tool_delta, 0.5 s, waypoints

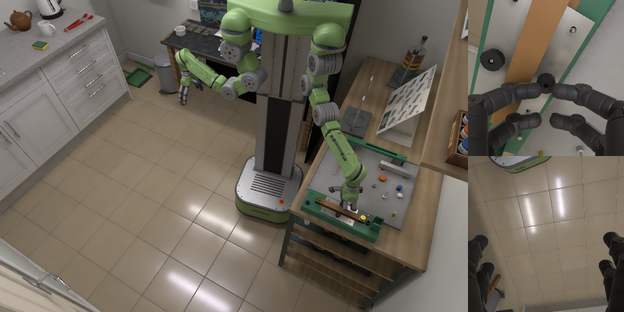R -296 1197 1408, 0 100 0, -61 0 -79, 126, tips 18 -74 147, 18 74 147, -18 74 147, -18 -74 147. L 474 1266 699, 12 99 -2, 10 0 99, 9, tips 18 13 131, 18 -12 131, -18 -12 130, -18 12 130. Base. Camera 1341, -3 79 62, 100 4 0

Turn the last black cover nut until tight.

R500500500r500500500 L512517499483499363499t500500500i500500500m500500500r500500500 B500500500
